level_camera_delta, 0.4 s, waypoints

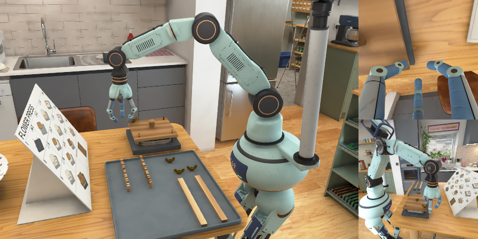R -225 507 1155, 1 100 0, -94 1 35, 45, tips 0 -33 148, 26 15 147, -25 15 147. Base. Camera 1545, 1 40 91, 100 -2 0

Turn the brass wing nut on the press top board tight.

R518501528500500500497t500506498i500500500m499501500 B500500500
